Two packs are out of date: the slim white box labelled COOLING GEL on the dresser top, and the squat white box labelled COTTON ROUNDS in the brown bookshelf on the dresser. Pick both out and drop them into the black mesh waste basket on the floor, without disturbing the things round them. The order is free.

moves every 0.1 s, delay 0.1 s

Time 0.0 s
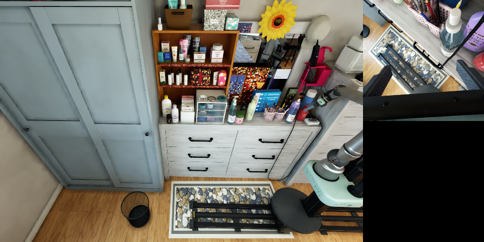C542 R740712527451584525567518572110e768649423

hold
R494493500501501503500
R486483501501502507500
R478474502502504512500
R472469503503505516500
R470466503504506517500
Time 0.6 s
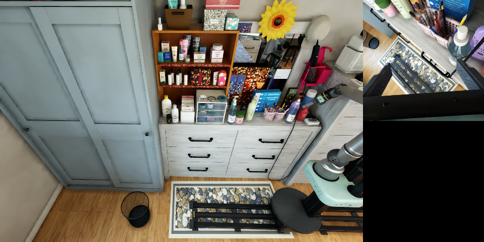C542 R732704527442576529567526569110e769650421

R470467505504506517500
R470470506505506517500
R472473508506507517500
R474477509508509516500
R474482511510510514500
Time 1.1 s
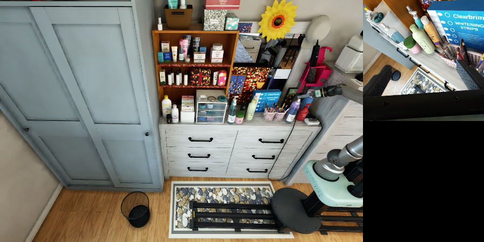C542 R716687531425551543565541564110e772651416

R477489513511511510500
R481495515512512506500
R484501514512513501500
R487505513512515497500
R487508512510515493500
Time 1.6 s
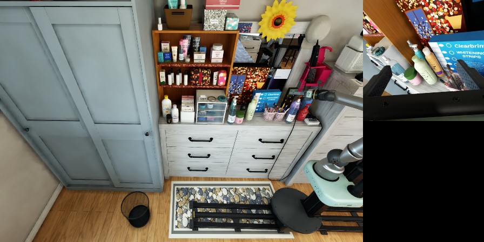C542 R704683538433530568574537557110e776652414

R488510510507514489500
R488506509505513489500e497497513
R488503506502510489500
R488503504499509488500
R484499502496509487500
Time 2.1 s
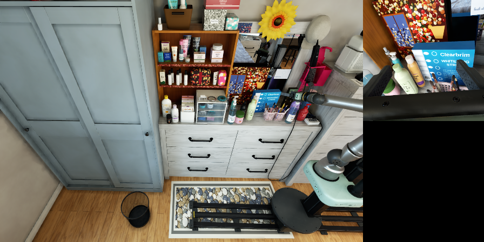C542 R698687542457533584590515540110e776651421

R480494500495508487500
R481493498495506489500
R485493497495504493500
R493496498497502497500
R498499500
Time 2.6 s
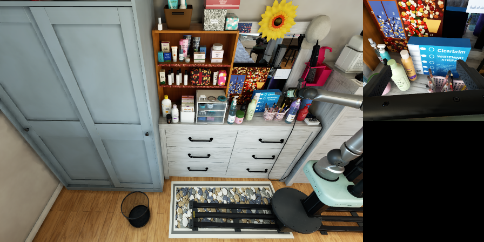C542 R689684542474547585596500529110e769649429

hold
hold
B501500500
B505500500
B511500500
R499500500 B518500500
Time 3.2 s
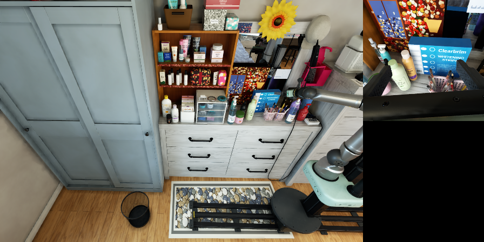C542 R687684542474547585596500529110e768649430

B523500500
B528500500
B534500500
B539501500
R499500500500500499500 B544501500
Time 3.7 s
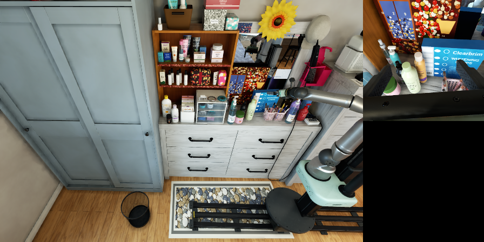C542 R672684542474547585596500529110e754649430

B548500500
B552500500
B556500500
B559500500
B563501500
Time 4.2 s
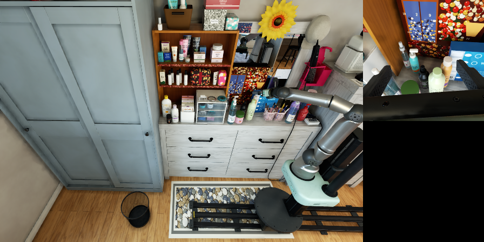C542 R643684543475547585596500529110e727649431

B566501500
B568500501
B569500501
B570500500
B572501500
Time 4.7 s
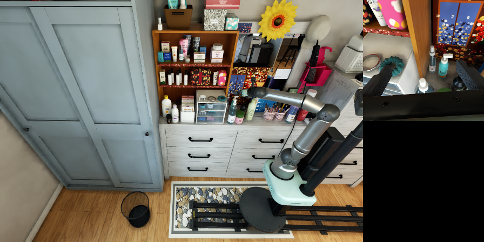C542 R606684544475547585596500529110e690649432

B572501500
B572500500
B572500500
B571500500
B569500500
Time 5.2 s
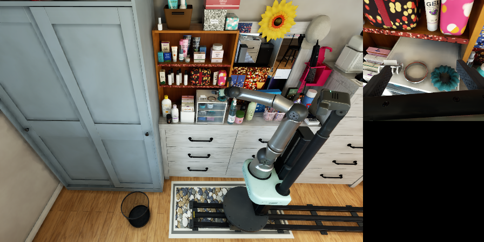C542 R565684544475547585596500529110e650649433

B567501500
B565501500
B562500500
B558500500
B555500500
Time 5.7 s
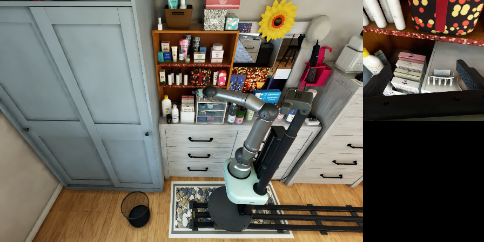C542 R529684545475547585596500529110e613649433

B551500500
B547500500
B542500500
B537501500
B532501500
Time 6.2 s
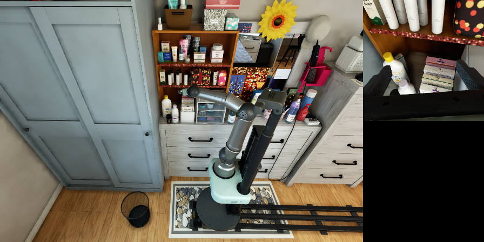C542 R503684546475547585596500529110e585649434

B527500501
B522500501
B516500500
B510500499
hold
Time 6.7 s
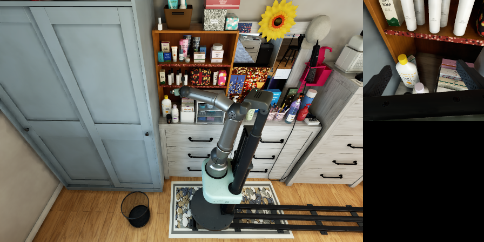C542 R490684546475547585596500529110e571649434

hold
hold
hold
hold
hold
R489510503501499500500
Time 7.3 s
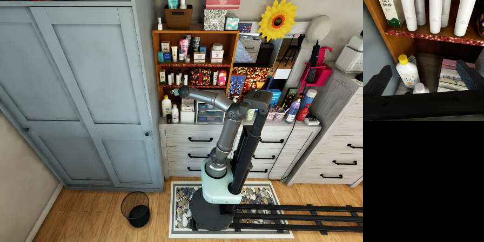C542 R490684546475547585596500529110e571649434

R478520506502498501460
R475526509502494504460
R479527510502488508466
R486525510500484509500
R490521509499483508500
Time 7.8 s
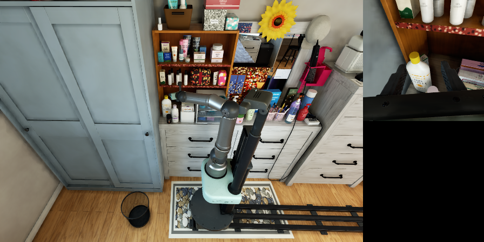C542 R480696550460542582591506541058e563648438

R495516508498485506500
R496513508497487503500
R494511512496486499500
R491512516495484496500
R490513517496486492500
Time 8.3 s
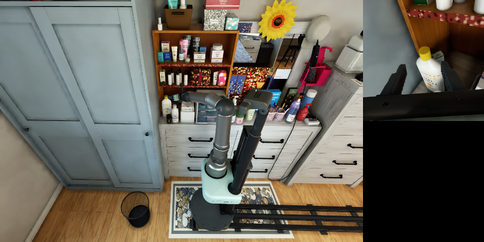C542 R476704556437545564575514564058e557649443

R489508516498489490500
R489506514499492490500
R490505514499495490500
R491503511499496491500
R492501509500497493500
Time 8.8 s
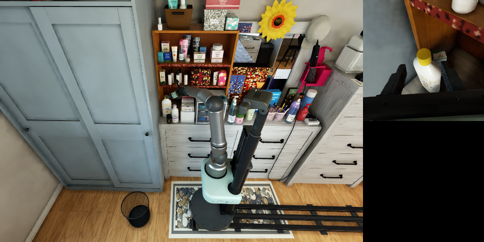C542 R470708564437559551565504576058e545651454

R495500505500498496500
hold
R501500500
hold
R499501500
R496504504
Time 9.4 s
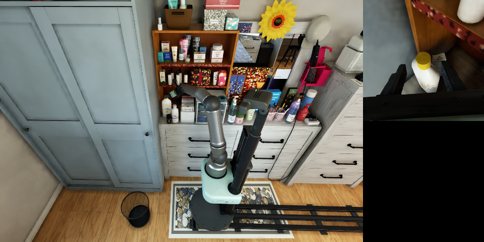C542 R468709566439562550563500577058e541652457

R492509507501500500500
R490511509
R490510508
R491510508
R492509507
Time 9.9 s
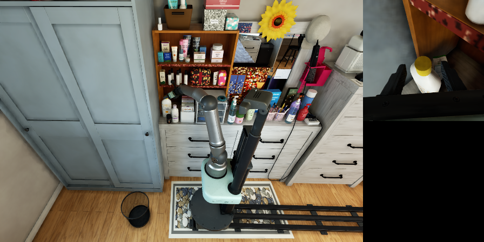C542 R464713569439561550563500577058e537654460

R495505504
hold
hold
R500500500500500500460
R500500500500500500460
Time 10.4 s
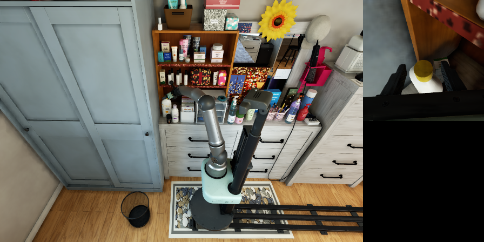C542 R462715571439561550563500577058e535655463

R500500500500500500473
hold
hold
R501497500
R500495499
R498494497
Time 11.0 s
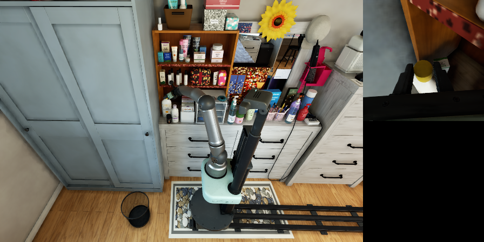C542 R462715571439562550563500577033e535655463

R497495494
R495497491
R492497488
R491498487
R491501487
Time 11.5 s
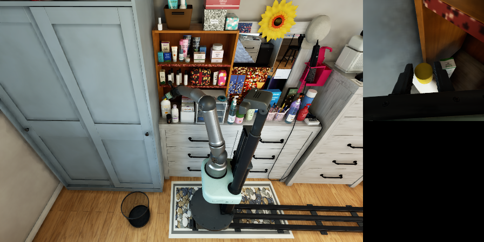C542 R459713567439561550564500577035e535655460

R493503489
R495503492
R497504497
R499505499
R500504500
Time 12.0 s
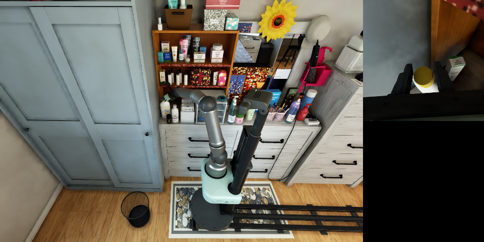C542 R456715562439561550563500577036e536654458

R500502500
hold
R500501499500500500521
hold
hold
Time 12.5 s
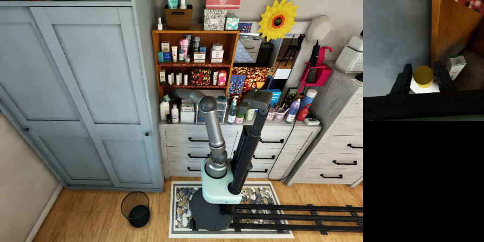C542 R456716562439561551563499577053e536654458

hold
hold
hold
hold
hold
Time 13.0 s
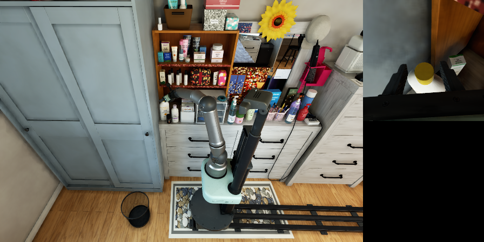C542 R456715562439561551564499577055e536654458

hold
hold
hold
hold
hold
R507500497501497499503
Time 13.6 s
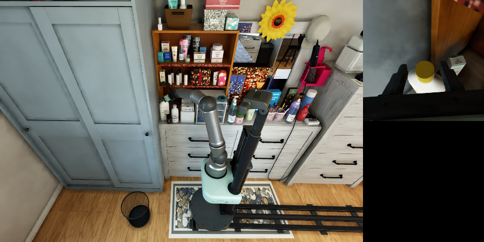C542 R456715562439561551564499577055e536654458

R515501495503494498500
R520500495504492498500
R519501497504492498500
R518502502505493498500
R517503508505493498500
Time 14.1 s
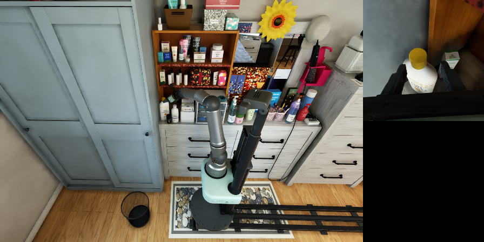C542 R464716561436560547555493583058e542652457

R515503512504494498500
R512503515503496499500
R508504517503497499500
R506505519504497499500
R504506519503497500500
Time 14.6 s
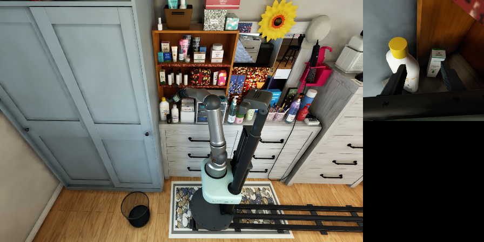C542 R471717568433558546546485587058e542653461

R501507518503498500500
R498508517503498499500
R495510515502498499500
R492515514501498498500
R489520512501498498500
